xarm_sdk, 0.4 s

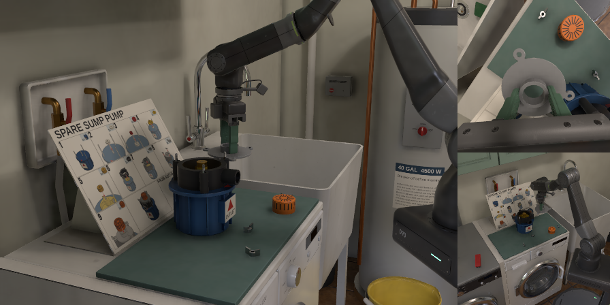R 511 -359 167, 0 -1 -100, -12 99 -1, 47. Camera 855 976 530, -24 -93 -27, -97 25 -1
arm.set_servo_cartesian([511.3, -359.2, 167.1, -179.7, 0.2, -173.1])
arm.set_gripper_position(359)

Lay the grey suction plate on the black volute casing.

arm.set_servo_cartesian([551.5, -306.0, 223.4, -179.8, 0.1, -173.1])
arm.set_gripper_position(283)
